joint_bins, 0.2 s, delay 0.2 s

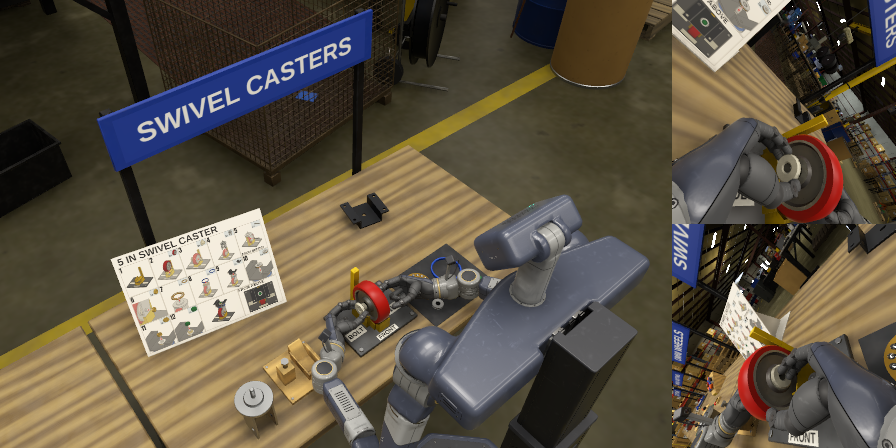R joints 99 29 -123 96 115 -29 4, 424 -26 87, 0 100 -3, 98 0 -21, 48, tips 15 15 124, 24 78 126, 7 78 125, -10 40 66, -22 39 60. L joints 96 24 -109 90 109 -42 6, 454 62 81, -1 -100 -3, -98 0 21, 33, tips 16 -21 124, 24 -69 125, 6 -70 125, -10 -43 56, -22 -42 51. Torso joints 571. Base. Camera -303 736 1472, 55 -43 -72, -63 -78 -1

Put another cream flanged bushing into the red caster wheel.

128 128 128 128 128 128 128 128 128 128 128 128 128 128 128 128 128 128 128 128 128 128 128 127 127 128 128 127 129 128 49 128 128 128 128 128 128 128 128 128 128 128 128 128 128 128 128 128 128 128
